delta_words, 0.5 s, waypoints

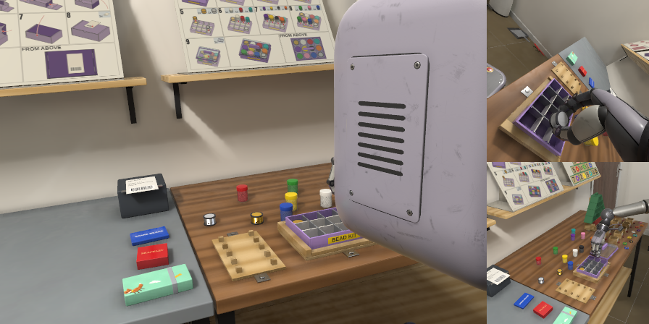R 199 275 729, -1 100 1, -98 0 -19, 24, tips 12 20 104, 20 56 105, 5 57 105, -8 36 47. Base. Camera 367, -2 26 97, 100 7 0

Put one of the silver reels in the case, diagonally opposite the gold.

R right 19 down 23 near 27 tipnear 1 ccw 6 close 15t501508498i499495499m500497499r500500501 B500500500
